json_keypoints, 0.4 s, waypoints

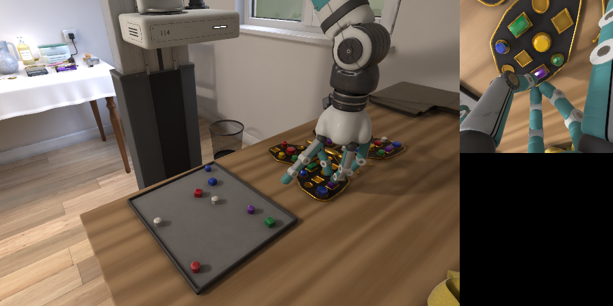R 673 68 46, 0 0 -100, 100 1 0, 7, tips 0 -10 147, 108 -35 133, 8 9 146, -8 10 148, -109 -35 133. Camera 931 -385 385, -70 50 -52, 59 81 -2
{"arm": {"points": [673.8, 68.3, 166.0, 659.8, 68.2, 46.0, 687.1, 68.5, 45.9], "thumb": [0.0, -10.4, 146.5], "index": [108.3, -35.1, 133.4], "middle": [7.6, 9.3, 146.2], "ring": [-7.8, 9.7, 147.8], "little": [-109.4, -35.3, 132.5]}}

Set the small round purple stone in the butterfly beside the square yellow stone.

{"arm": {"points": [654.5, -3.6, 198.0, 633.8, -4.8, 78.0, 675.6, -2.8, 78.1], "thumb": [0.0, -19.1, 147.2], "index": [112.5, -36.7, 129.3], "middle": [11.0, 15.2, 146.7], "ring": [-11.2, 15.9, 147.1], "little": [-112.5, -37.1, 129.3]}}
